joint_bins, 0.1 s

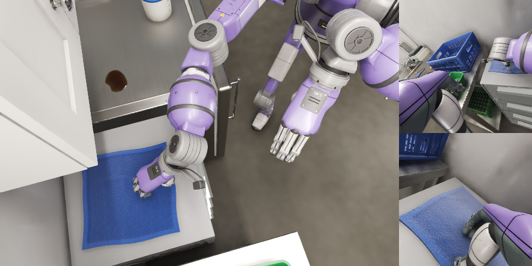R joints 117 14 -80 40 44 -77 69, 755 -201 53, 2 -2 -100, 77 -64 3, 46, tips 15 16 124, 21 77 125, 4 77 125, -12 78 122. L joints 142 26 -75 100 76 -100 70, 529 32 280, 0 0 -100, -100 0 0, 96, tips 15 12 123, 21 -106 124, 4 -106 125, -13 -107 122. Torso joints 349. Camera 813 10 865, -29 -22 -93, -50 87 -5

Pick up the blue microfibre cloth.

127 127 128 127 127 129 128 123 128 128 128 128 128 128 128 128 128 128 128 128 128 128 128 128 128 128 128 255 128 128 128 128 128 128 128 128 128 128 128 128 128
